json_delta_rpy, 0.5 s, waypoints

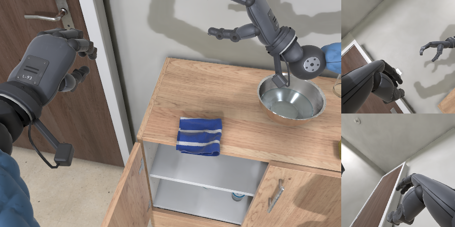R 556 -420 1197, 98 14 -17, 18 -10 98, 62, tips 17 7 124, 27 86 125, 6 86 125, -16 86 121. L 677 -159 1200, 27 -74 -62, -6 63 -78, 12, tips 17 -32 124, 25 -61 124, 6 -61 124, -14 -61 121. Camera 339 95 1513, 36 -55 -75, -85 -52 -2

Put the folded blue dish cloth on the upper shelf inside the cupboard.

{"right": {"position": {"x": 4.4, "y": 12.1, "z": -56.7}, "rotation": {"roll": 7.9, "pitch": -2.5, "yaw": -23.5}, "thumb": {"thumb_x": 0.1, "thumb_y": -0.2, "thumb_z": 0.0}, "index": {"index_x": -0.3, "index_y": 0.2, "index_z": 0.0}, "middle": {"middle_x": 0.0, "middle_y": 0.1, "middle_z": 0.0}, "ring": {"ring_x": 0.2, "ring_y": -0.7, "ring_z": 0.0}}, "left": {"position": {"x": 0.7, "y": 0.8, "z": -0.4}, "rotation": {"roll": 0.0, "pitch": 0.1, "yaw": 0.0}, "thumb": {"thumb_x": 0.0, "thumb_y": 0.2, "thumb_z": 0.0}, "index": {"index_x": 0.3, "index_y": 0.0, "index_z": 0.0}, "middle": {"middle_x": 0.0, "middle_y": -0.1, "middle_z": 0.0}, "ring": {"ring_x": -0.2, "ring_y": -0.3, "ring_z": 0.1}}}
